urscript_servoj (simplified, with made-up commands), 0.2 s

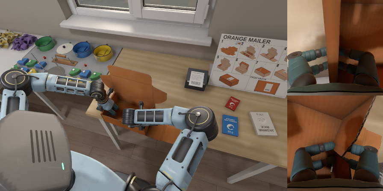R joints 97 25 -117 117 -120 83 -3, 442 -106 3, 42 -25 -87, 12 -94 33, 1, tips 18 -7 108, 19 10 109, -19 8 108, -19 -7 105. L joints 108 37 -124 110 -84 61 -28, 437 130 8, 4 -5 -100, -9 -100 4, 3, tips 19 5 106, 19 -14 105, -19 -14 105, -19 5 106. Torso joints 613. Base. Camera 59 -249 821, 54 23 -81, 30 -95 -7
right: servoj([1.6979, 0.4280, -2.0404, 2.0364, -2.0864, 1.4533, -0.0457])
right: rq_move(253)
right: set_thumb([0.018, -0.007, 0.108])
right: set_index([0.019, 0.010, 0.109])
right: set_middle([-0.019, 0.008, 0.108])
right: set_ring([-0.019, -0.007, 0.105])
left: servoj([1.8860, 0.6495, -2.1647, 1.9206, -1.4735, 1.0586, -0.4813])
left: rq_move(249)
left: set_thumb([0.019, 0.005, 0.106])
left: set_index([0.019, -0.014, 0.105])
left: set_middle([-0.019, -0.014, 0.105])
left: set_ring([-0.019, 0.005, 0.106])
set_torso([0.613])
set_base([0.000, 0.000, 0.0000])

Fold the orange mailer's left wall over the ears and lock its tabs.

right: servoj([1.6887, 0.4175, -2.0575, 2.0290, -2.1070, 1.4524, -0.0408])
right: rq_move(255)
right: set_thumb([0.018, -0.004, 0.106])
right: set_index([0.019, 0.003, 0.105])
right: set_middle([-0.019, 0.003, 0.105])
right: set_ring([-0.019, -0.003, 0.105])
left: servoj([1.8651, 0.6076, -2.1821, 1.8852, -1.4964, 1.0683, -0.4683])
left: rq_move(255)
left: set_thumb([0.019, -0.005, 0.099])
left: set_index([0.019, -0.001, 0.097])
left: set_middle([-0.019, -0.002, 0.097])
left: set_ring([-0.019, -0.008, 0.093])
set_torso([0.612])
set_base([0.000, 0.000, -0.0003])
